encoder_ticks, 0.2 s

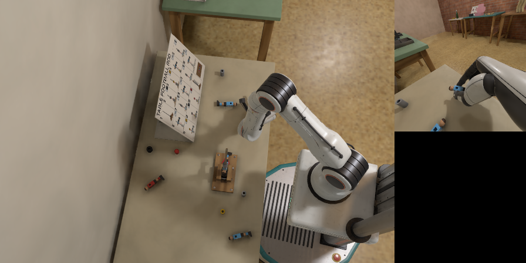R joints 26 55 122 96 -62 70, 396 -393 63, 39 -55 -74, -81 -58 0, 2, tips 21 50 176, 23 83 178, 9 62 94, -14 58 83, -30 58 75. Torso joints 589. Base. Camera 404 454 1759, 12 -34 -93, -97 -25 -4
2342,2673,3439,3136,1338,2841,2,21,50,176,23,83,178,9,62,94,-14,58,83,-30,58,75,589,0,0,2048

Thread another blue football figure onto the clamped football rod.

2374,2606,3534,2939,1331,2883,0,23,68,170,25,66,172,9,62,91,-14,59,81,-30,58,73,589,0,0,2048
